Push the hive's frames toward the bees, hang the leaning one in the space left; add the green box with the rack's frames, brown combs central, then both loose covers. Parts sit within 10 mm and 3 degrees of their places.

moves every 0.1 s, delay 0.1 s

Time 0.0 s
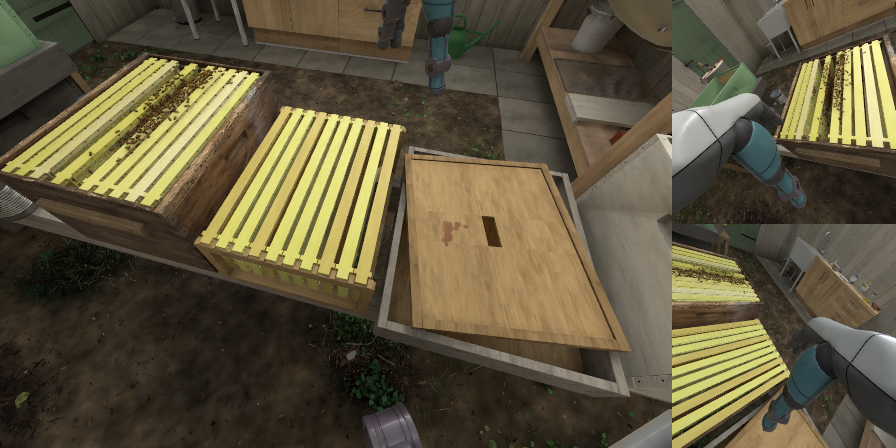C557 R528546355500600500463500593119t521486652i530630654m506630655e640544318 L362552315500600500536500407119t522514652i530370654m506370654e345564201 E479557

hold
R500498500 L500498500
R500494500e498500501 L500494500e501496500
R500489499e496498501 L500489499e502491500
R500484499e496493500 L500484499e502486499
R501480499e496488499 L501481499e503482500
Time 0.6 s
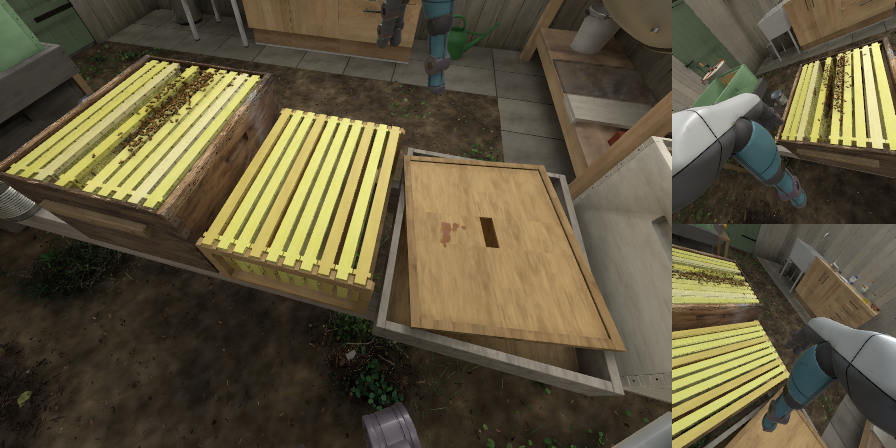C557 R527546356500600500463500593119t521486652i530630654m506630655e638547320 L362552316500600500536500407119t522514652i530370654m506370654e345565202 E479557

R500476500e496484499 L500476500e503478500
R500473500501500500500e495482500 L500472500e503476501
R500473500e495482500 L500472500e503477502
R500474500e496481500 L500474500501500500500e503478501
R500477500e496481499 L500477500e502479500
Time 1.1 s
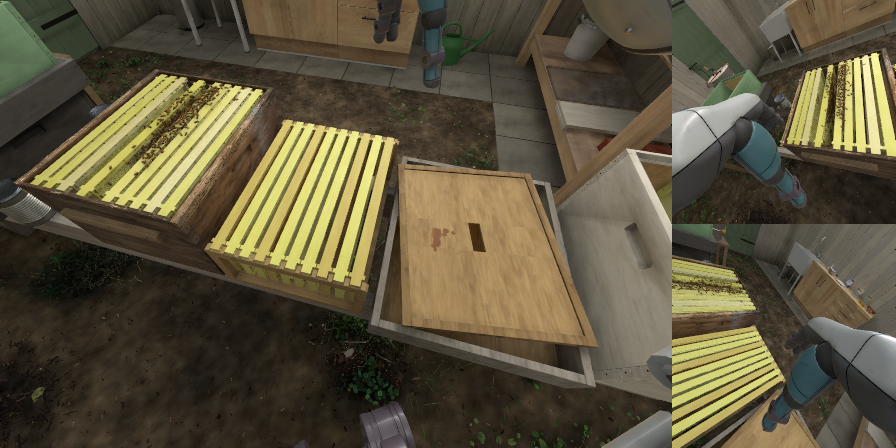C557 R526546359500600501463499593119t521486652i530630654m506630655e635552323 L360551319500600500536500407119t522514652i530370654m506370654e345567207 E479557

R499480500e497483499 L500479500e502480500
R499479500e497483499 L500479500e502480501
R500479500e498483498 L500480501e502480500
R500478500e498482498 L500479500e502479500
R500478500e498481499 L500477500e502478501
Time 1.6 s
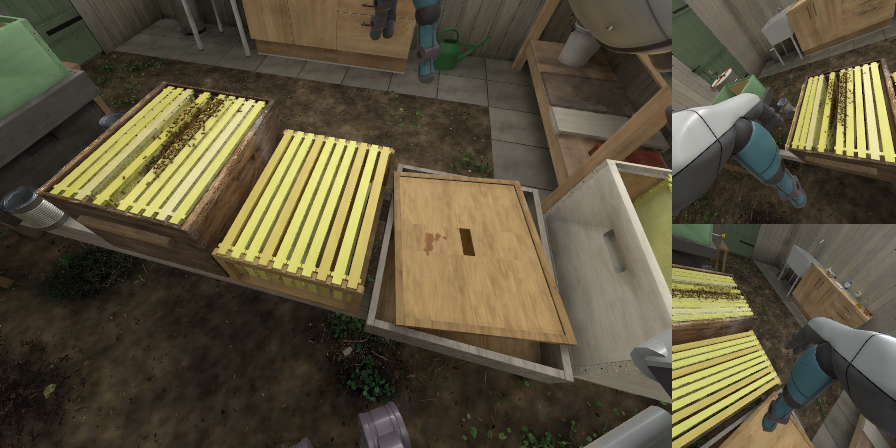C557 R525546362500600501463499593119t521486652i530630654m506630655e632554325 L359551322500600501536501407119t522514652i530370654m506370654e345568210 E479557

R500478500e498481499 L500477500e502479501
R500478500e498482499 L500478500e502479501
R500477501e497481499 L500478500e502478501
R500476501e498480499 L500476500e502477501
R500477500e498479499 L500476500e502477501
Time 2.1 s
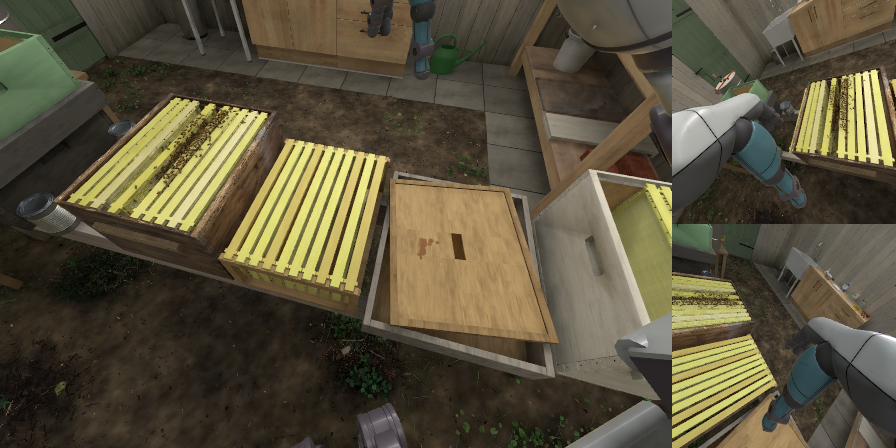C557 R524546365500600501463499593119t521486652i530630654m506630655e629556328 L358551325500600501537501407119t522514652i530370654m506370654e345569213 E479557

R500477500e498480499 L500477500e501478500
R500478500e498481499 L500479500e501479500
R500478500e498482499 L500479500e502480501
R500478500e498481499 L500477500e502479501
R500479500e498481498 L500478500e502479500
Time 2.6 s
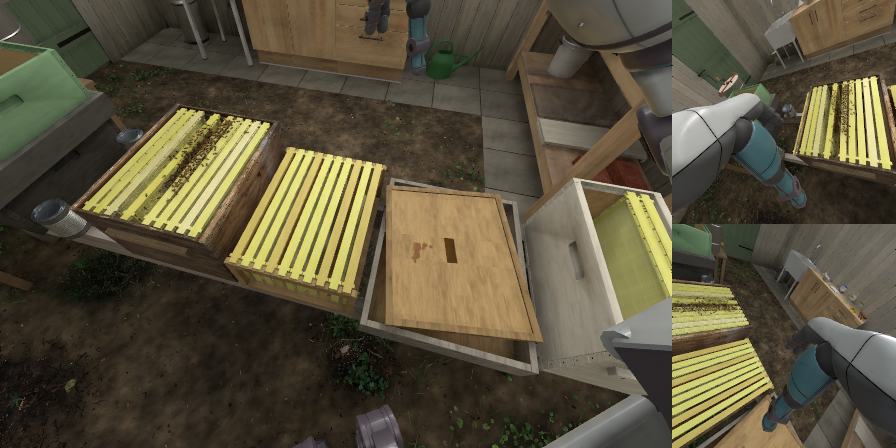C557 R523546368500600501463499593119t521486652i530630654m506630655e627557330 L357551327500600501536501407119t522514652i530370654m506370654e345569216 E479557

R500479500e498481498 L500479500e502478499
R500478500e498480498 L500479500e502478499
R500478500e498481498 L500479500e503478499
R500482500e499482496 L500482500e503480498
R500487500e501484494 L500487500e504482496
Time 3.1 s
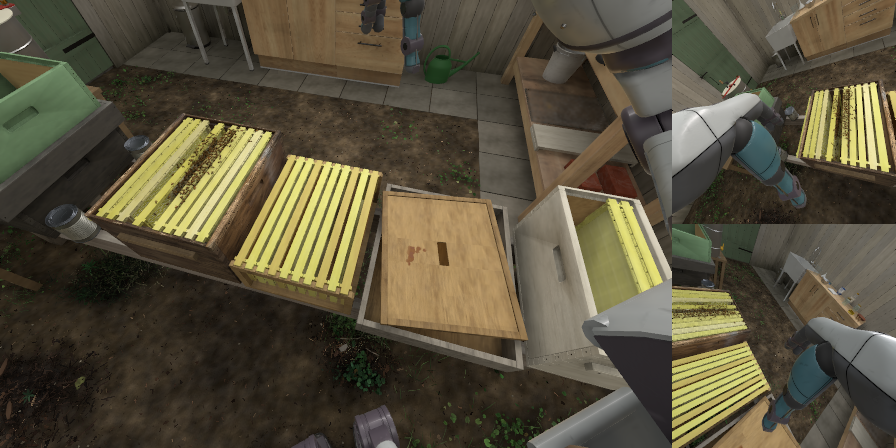C557 R521547371500600501463499593119t521486652i530630654m506630655e625560332 L356552331500600501536501407119t522514652i530370654m506370654e344570219 E479557

R500493500e500491495 L500494501499500500500e503489497
R499498500499500500500 L500499501e502495499
R499502501 Le501501501
hold
hold
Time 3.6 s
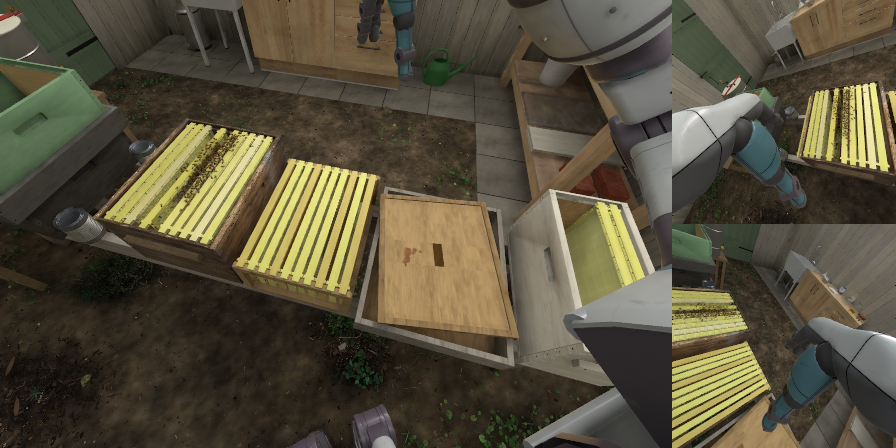C557 R520551373500600500463500593119t521486652i530630654m506630655e624562333 L355557333500600500537500407119t522514652i530370654m506370654e345572220 E479557

hold
hold
Ri499500500m500495500
Ri496500500m500471496
Ri494500499m501438475
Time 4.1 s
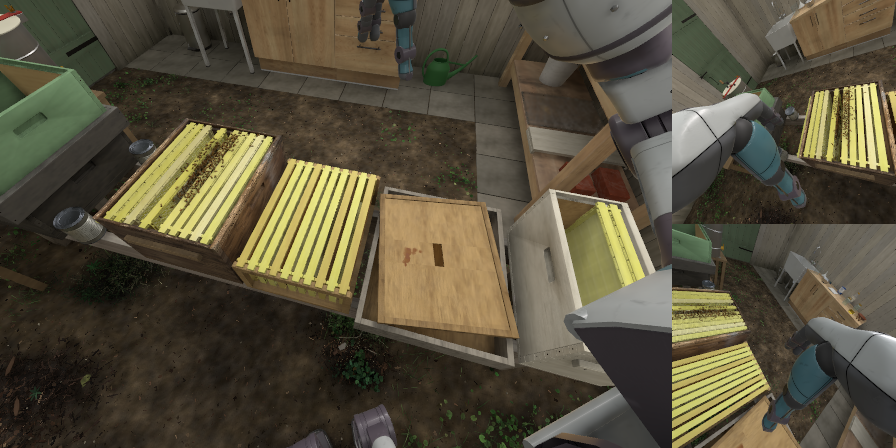C557 R520551373500600500463500593119t521486652i529630654m506626654e624562333 L355557333500600500536500407119t522514652i530370654m506370654e345572220 E479557

Ri493500499m502438452
Rm502461449
Rm502486470
hold
R500500500m500498493
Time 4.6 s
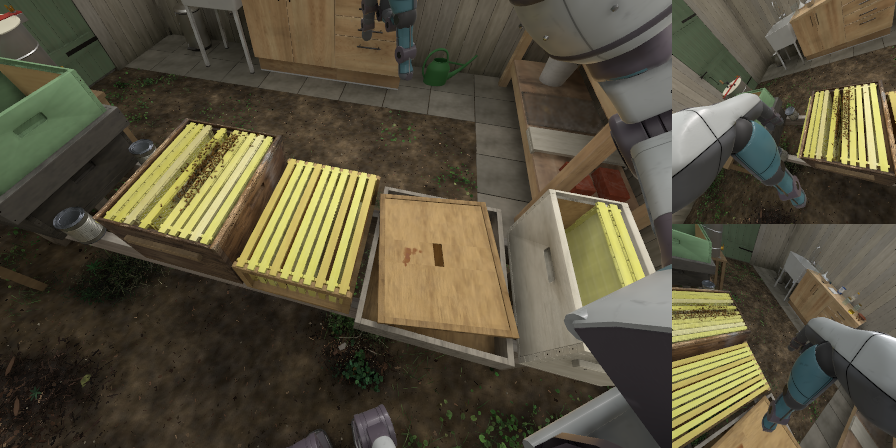C557 R520551373500600500463500593086t521486652i522630653m508556599e624562333 L355557333500600500536500407119t522514652i530370654m506370654e345572220 E479557

hold
hold
Rm500500499
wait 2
R498505501500496500500e505498497 L496502497500503500500t500499500i500501500m500501500
R495512502500492500500e508500494 L493505494500506500500t500496501i500504501m500505500
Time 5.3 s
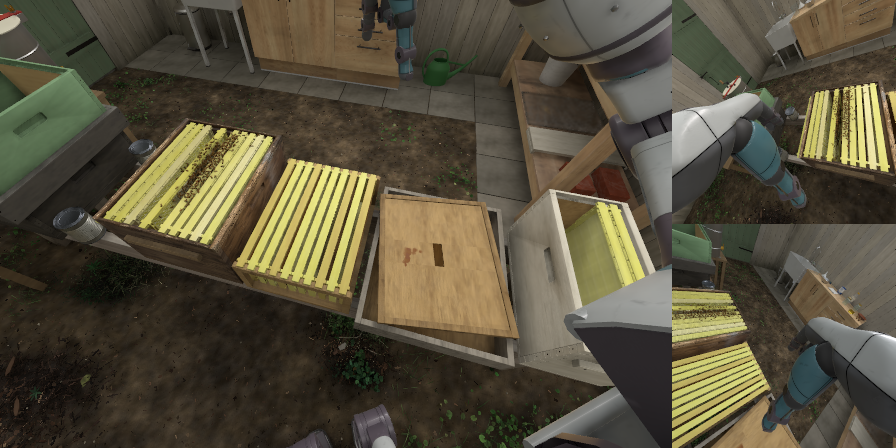C557 R520551373500600500463500593086t521486652i521629653m508554593e624562333 L355556333500600500536500407119t522514652i530370654m506370654e345572220 E479557

R493518502500488500500 L489509490500510500500t500493501i500507501m500508500
R491522502500485500500 L486510487500512500500t500491501i500509501m500510500
R490526503500483500500 L483512485500514500500t500490500i500510500m500510500
R489527504500482501500 L483512485501515500500t500489500i500510500m500510500
R488528505500481501500 L483514484500516500500t499489500i500510500m500511500
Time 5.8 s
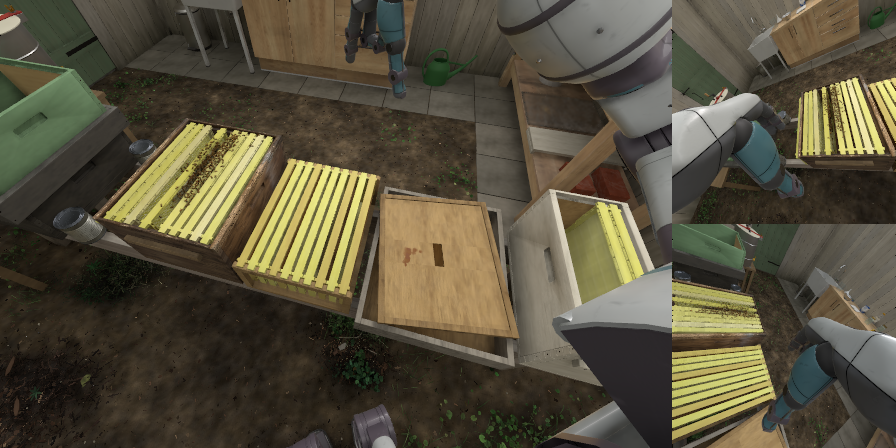C557 R516562375500600500441500581086t521486652i521629653m508554593e627565329 L349562327500600500517500401098t522501653i530384655m506383654e344572211 E479557

R488528505500481501500 L483514484500516500500t499489500i500510500m500511500
R488528504500482500500 L482513484500516499500t500489500i500510500m500511500
R489528504500482500500 L482514484500516499500t500489500i500510500m500511500
R489528504500482500500 L482514484500515500500t500496500i500502500m500501500
R489528504500482501500 L483514485500515500500t501485499i500509499m500505499
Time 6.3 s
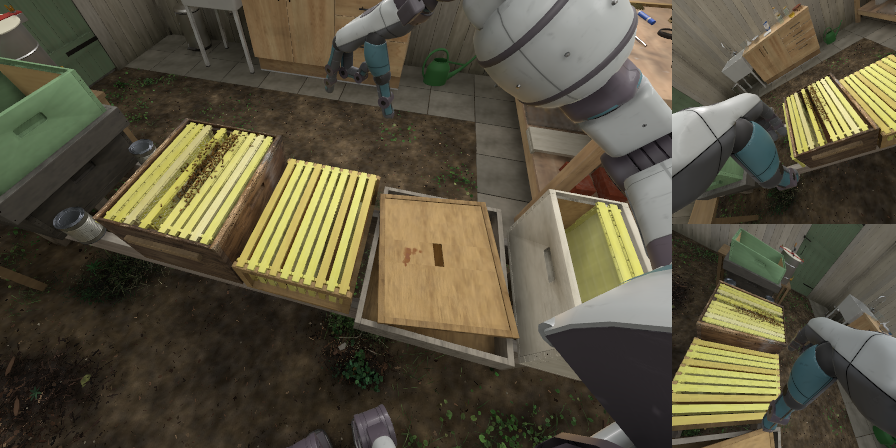C557 R510576377500600500418500557086t521486652i521629653m508554593e627572327 L340569319500600500488500401064t521484653i530400655m506400654e343573199 E479557

R489528504500482501500 L483513485500516500500t500501500i500502500m500503500
R489528504500481500500 L483514484499516500500t500500501i500502500
R489527505500481500500 L482514484499516500500t500504500
R488527504500482500500 L483514485500515500500
R489526504500483500500 L485513487500514500500
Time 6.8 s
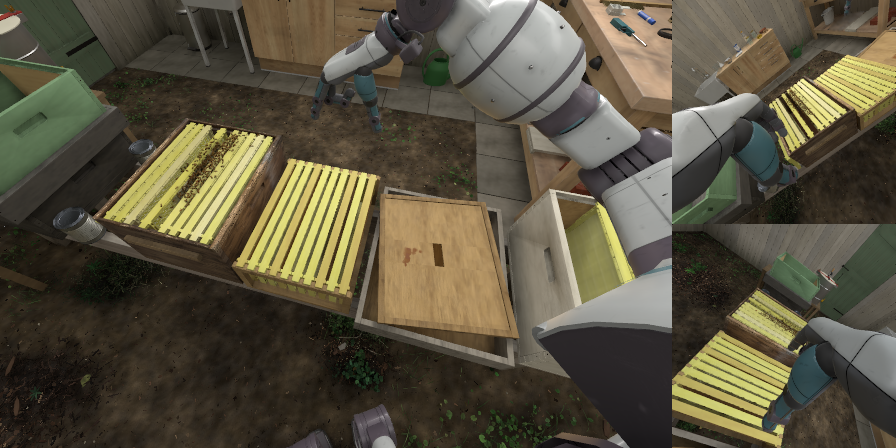C557 R504590379500600500404500528086t521486652i521629653m508554593e623579327 L331576311500600500460500408058t521481653i530403655m506403654e344573193 E479557

R491523504500485500500 L487510488499512500500
R493517503500489500500 L490507491499509500500
R495513502500492500500 L493505493499506500500
L497503496500503500500
R499502500500498500500
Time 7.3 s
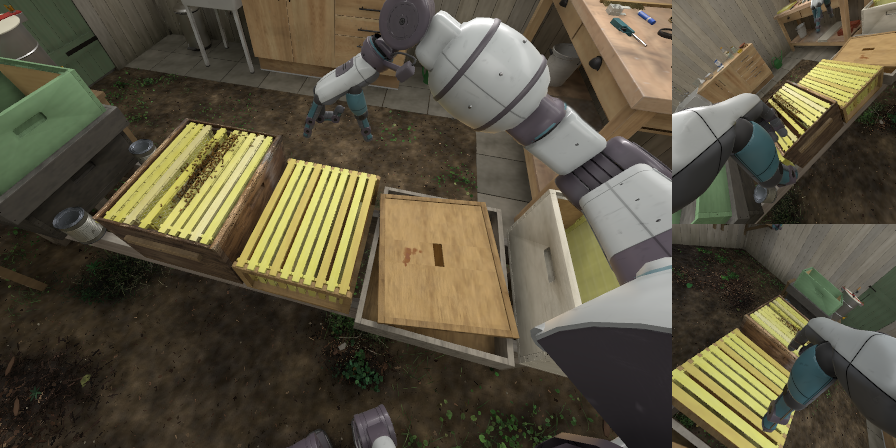C557 R500600380500600500400499506086t521486652i521629653m508554593e618584328 L326580305500600500445500416059t521482653i530403655m506403654e344573192 E479557

hold
hold
hold
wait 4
Le496487493
Le493475486
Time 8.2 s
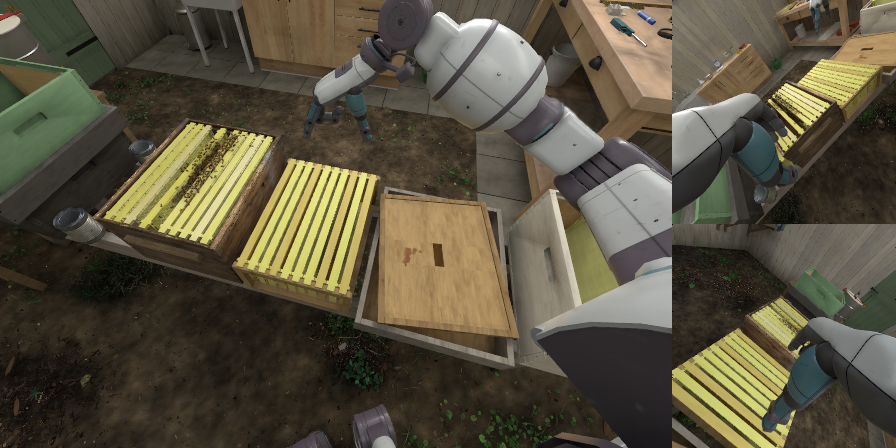C557 R500600381500600500400500506086t521486652i521629653m508554593e617584328 L326580305500600500445500416059t521482653i530403655m506403654e344574192 E479557

Le492468483
Le493470485
Re502497500 L499499499e495472487
Le496475489
L499499500e497476489
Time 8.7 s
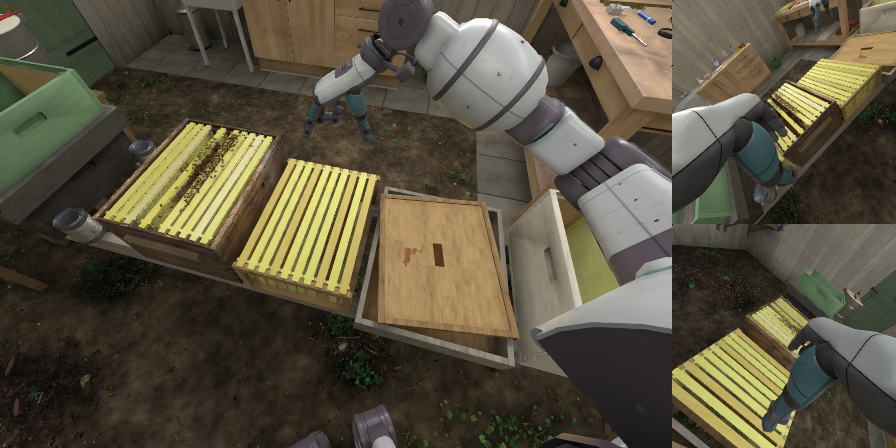C557 R500600380500600500400500505086t521486652i521629653m508554593e617584328 L326580305500600500445500416059t522482653i530403655m506403654e341560185 E479557

Le497478492
Le498480492
hold
hold
hold
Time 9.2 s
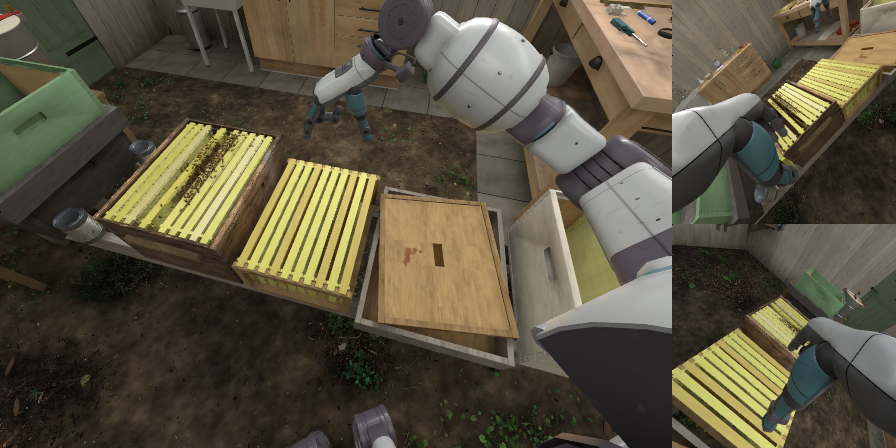C557 R500600380500600500400500506086t521486652i521629653m508554593e617583328 L325580305500600500445500416059t522482653i530403655m506403654e339550182 E479557

hold
hold
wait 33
E507497
E529489
E557478
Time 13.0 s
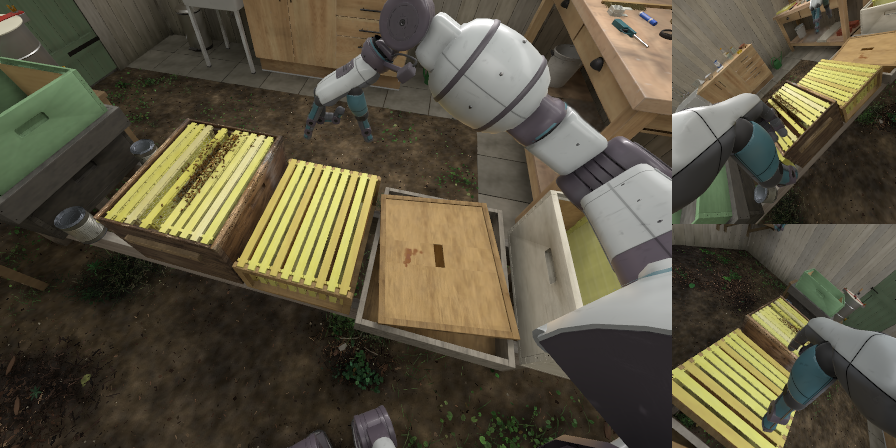C556 R502600380500600500400500507086t521486652i521629653m508554593e618584327 L326580307500600500444500417059t522482653i530403655m506403654e339550183 E480556

E578470
E577470
E555479
hold
hold
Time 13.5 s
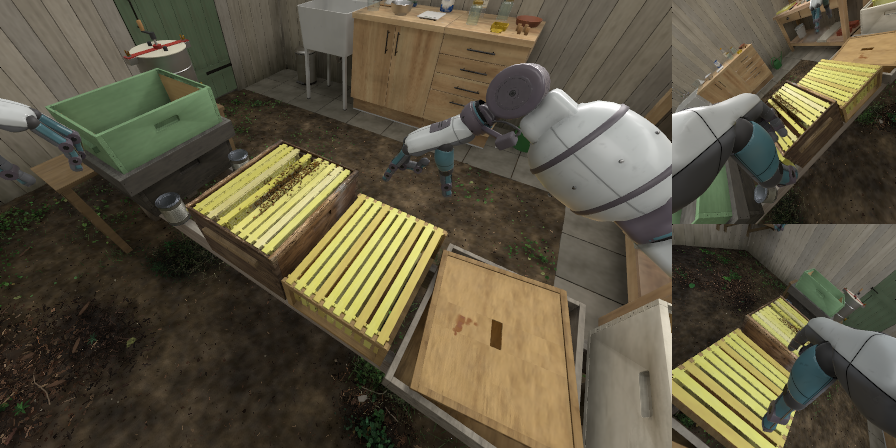C549 R550602370500600501408500539086t521486652i521629653m508554593e643586282 L360583358500600500420500440059t522482653i530403655m506403654e332552237 E499549

hold
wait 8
B500501500
B501503499
R500500500 B501504498
B502505498
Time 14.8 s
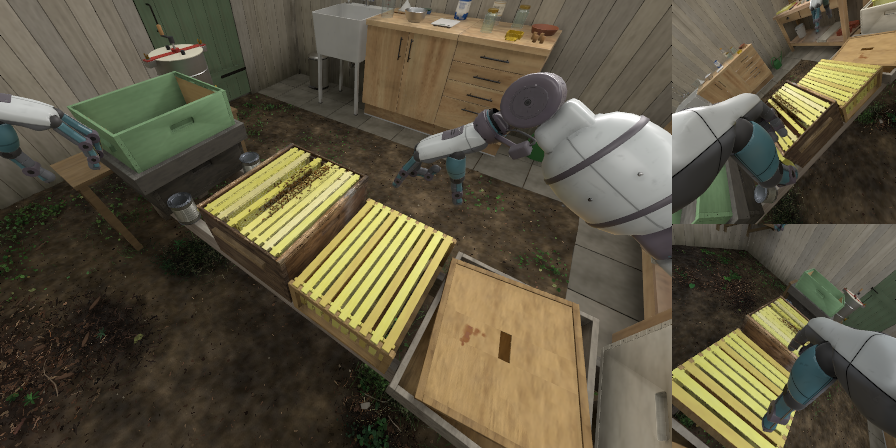C549 R553603369500600501409499541086t521486652i521629653m508554593e644586278 L363583361500600500419500442059t522482653i530403655m506403654e332553241 E500549

B502507498
B503509497
B503510496
B503511496
B504513496
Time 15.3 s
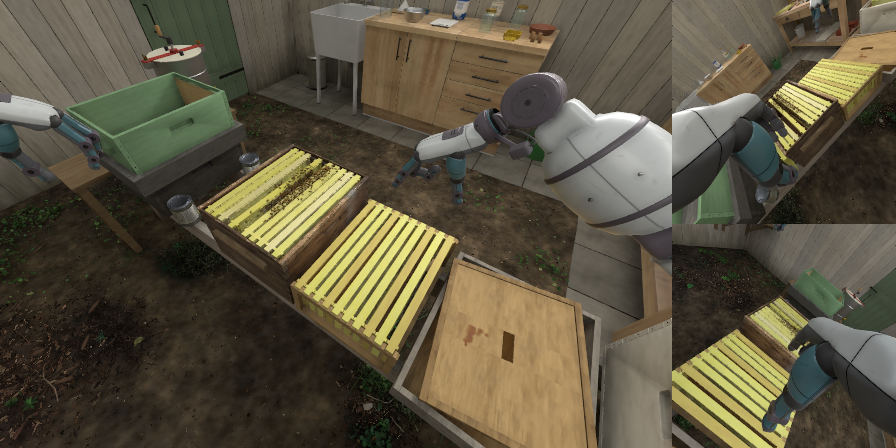C549 R553603369500600501409499541086t521486652i521629653m508554593e644586278 L363583361500600500419500442059t522482653i530403655m506403654e332553241 E500549

B504514495
B505516495
B505517494
B506518494
B506519493
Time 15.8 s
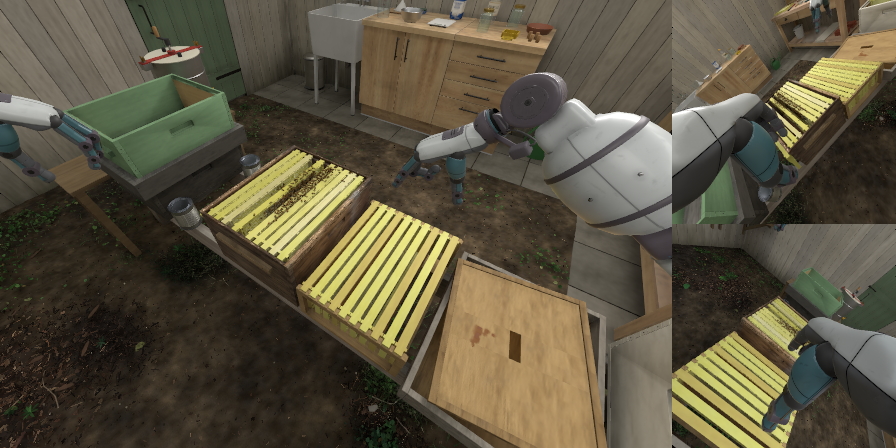C549 R553603369500600501409499541086t521486652i521629653m508554593e644586278 L363583361500600500419500442059t522482653i530403655m506403654e332553241 E500549

B506521493
B507522492
B507524492
B508525491
B508526491
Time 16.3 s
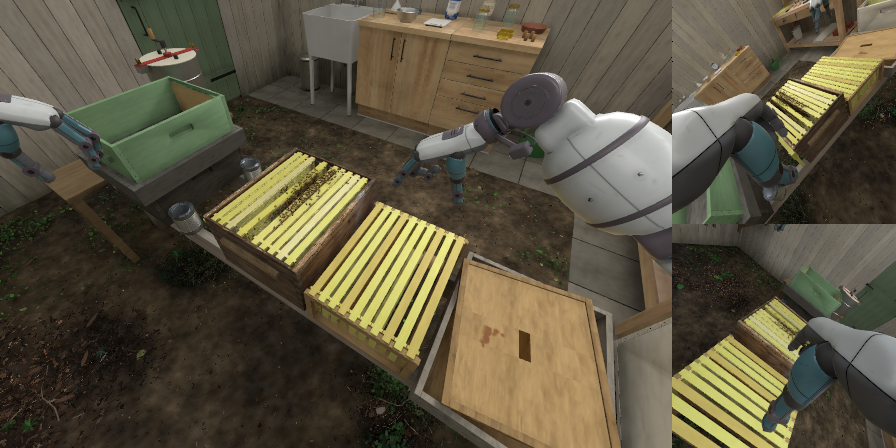C548 R553602369500600501409499541086t521486652i521629653m508554593e644586278 L363583361500600500419500442059t522482653i530403655m506403654e332553241 E500549

B508527490
B508528490
B509529490
B510530490
B510532489
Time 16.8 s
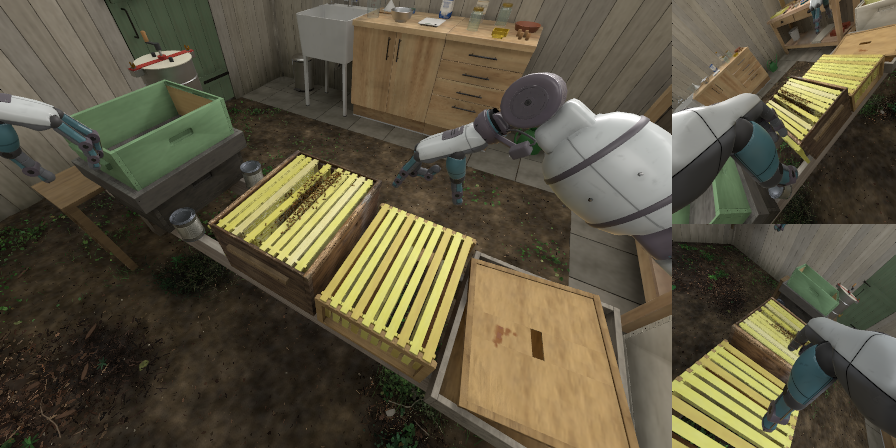C548 R553602369500600501409499541086t521486652i521629653m508554593e644586278 L363583361500600500419500442059t522482653i530403655m506403654e332553241 E500549

B510533488
B510534488
B510534488
B511535488
B511536488
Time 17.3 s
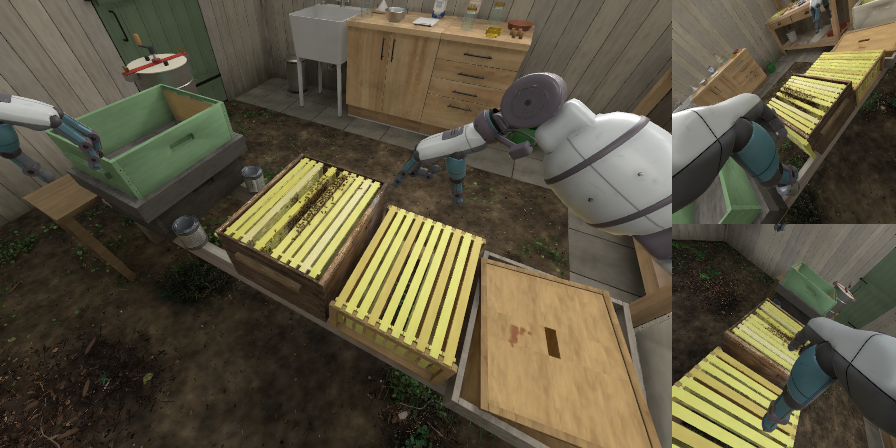C549 R553603369500600501409500541086t521486652i521629653m508554593e644586278 L363583361500600500419500442059t522482653i530403655m506403654e332553241 E500549

B512537487
B512538487
B512539486
B512539486
B512539486
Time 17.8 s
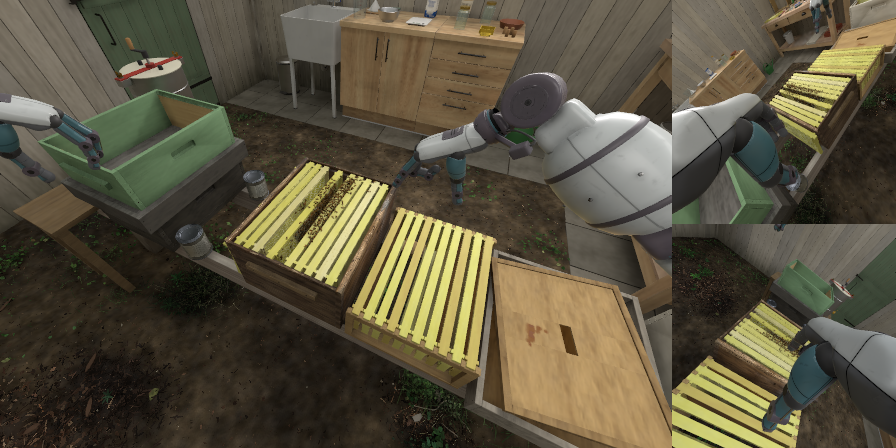C549 R553603369500600501409499541086t521486652i521629653m508554593e644586278 L363583361500600500419500442059t522482653i530403655m506403654e332553241 E500549

L500500500 B513540486
B513541486
B513542486
B513542486
B513542485
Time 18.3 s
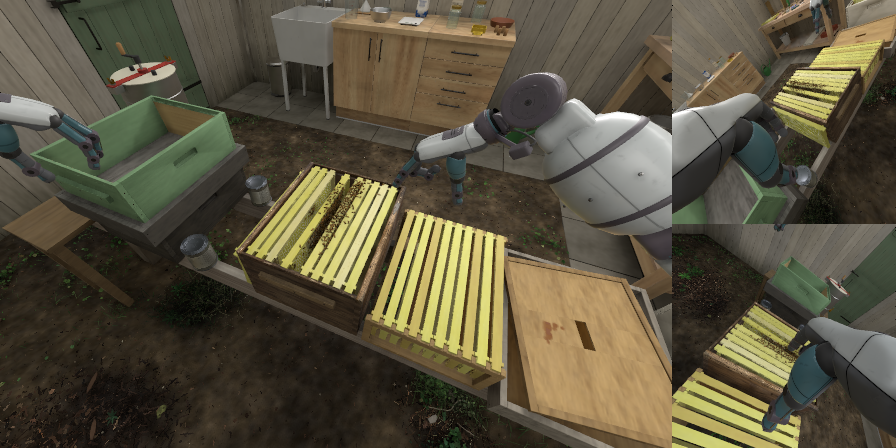C549 R553603369500600501409499541086t521486652i521629653m508554593e644586278 L363583361500600500419500442059t522482653i530403655m506403654e332553240 E500549

B513543485
B513543485
B514543485
B514543484
B514544484
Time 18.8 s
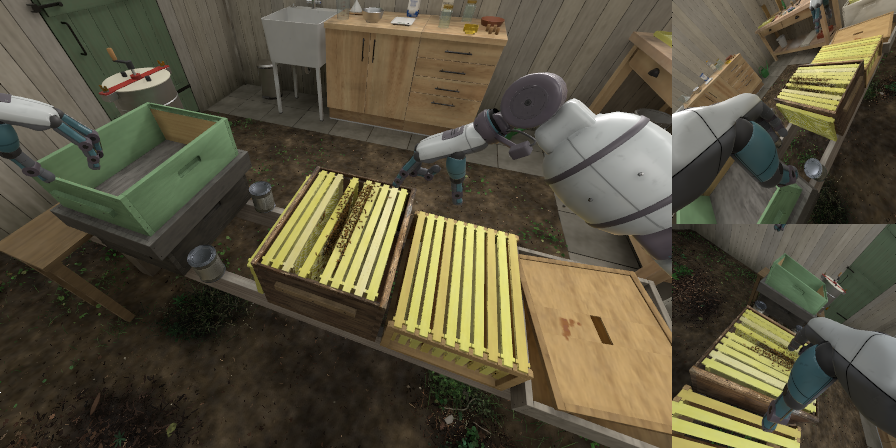C548 R553602369500600501409499541086t521486652i521629653m508554593e644586278 L363583361500600500419500442059t522482653i530403655m506403654e332553241 E500549

B513544485
B514544485
B514544485
B514544484
B513544485
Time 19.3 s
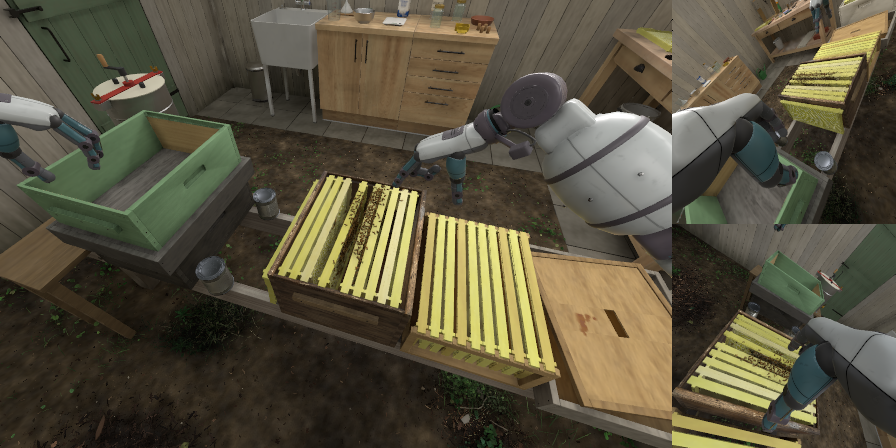C548 R553602369500600501409499541086t521486652i521629653m508554593e644586278 L363583361500600500419500442059t522482653i530403655m506403654e332553241 E500549

B513544485
B514544485
B514543485
B514543485
B513543485
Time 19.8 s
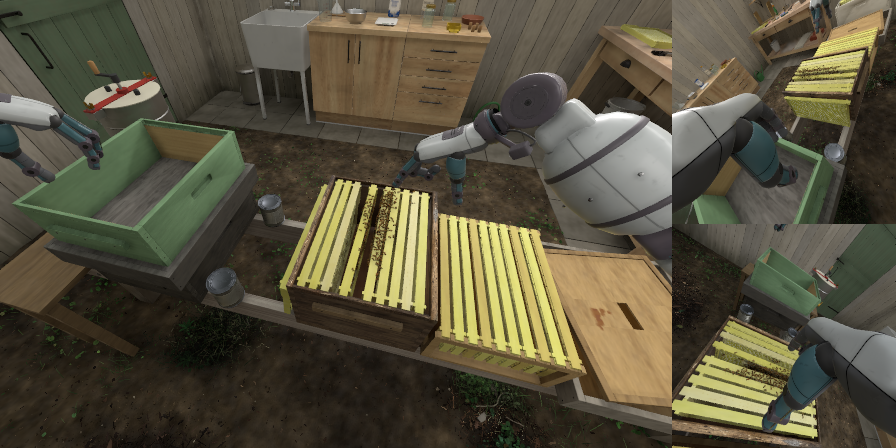C548 R553602369500600501409499541086t521486652i521629653m508554593e644586278 L363583361500600500419500442059t522482653i530403655m506403654e332553241 E500549

B513542485
B513542485
B513541485
B513541486
B513540486
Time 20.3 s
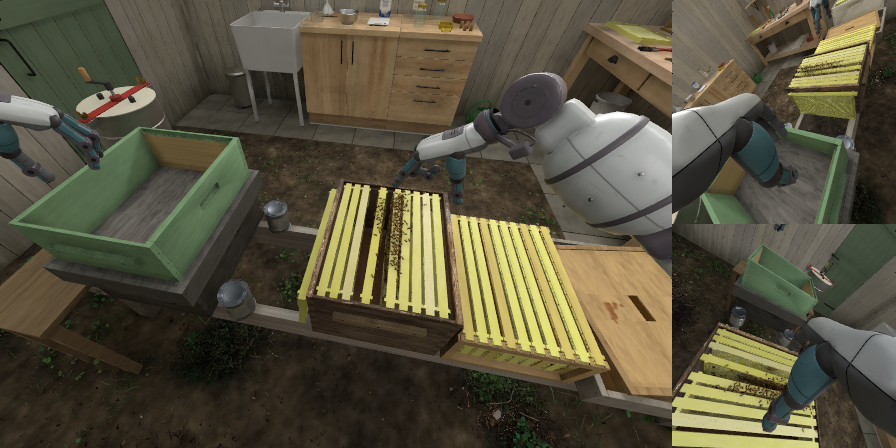C548 R553602369500600501409499541086t521486652i521629653m508554593e644586278 L363583361500600500419500442059t522482653i530403655m506403654e332553241 E500549

B512540486
B512539486
B512539487
B512538487
B511537487
